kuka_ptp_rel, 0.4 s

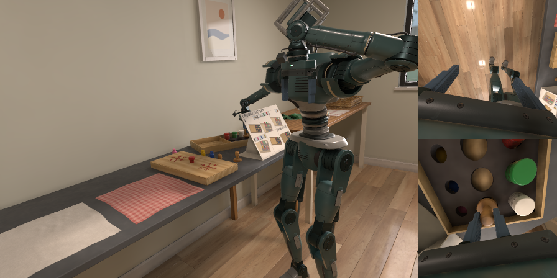R joints 100 138 -123 78 -92 62 -57, -37 -684 878, 0 0 -100, 0 -100 0, 25. L joints 118 68 -91 117 -69 107 -127, 359 292 1222, 0 0 -100, 1 -100 0, 110. Torso joints 499. Base. Camera 996 1000 1336, -38 -89 -25, -91 41 -8

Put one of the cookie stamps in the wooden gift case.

R: PTP_REL {A1 0.63, A2 -0.39, A3 -0.71, A4 -0.88, A5 0.05, A6 -0.31, A7 -0.32}
R: GRIP(21.0)
L: PTP_REL {A1 0.01, A2 -0.08, A3 0.00, A4 -0.02, A5 0.02, A6 0.01, A7 0.06}
